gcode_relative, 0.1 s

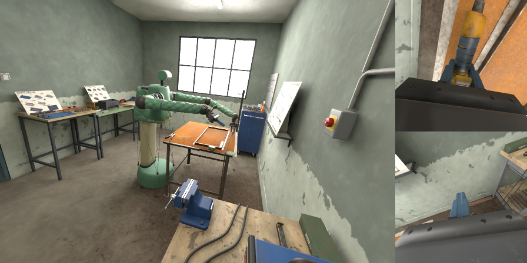R 949 -639 389, 88 -14 -45, -16 -99 -1, 0. L 998 290 68, 3 1 -100, -99 -14 -3, 31. Base. Camera 1075 -1924 736, -24 92 -32, 96 28 9

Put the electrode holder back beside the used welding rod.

T1 G91 G1 X0.2 Y-0.2 Z-0.4
T2 G91 G1 X0.6 Y3.9 Z-6.8 A0.0 B0.4 C-2.2 S0.0
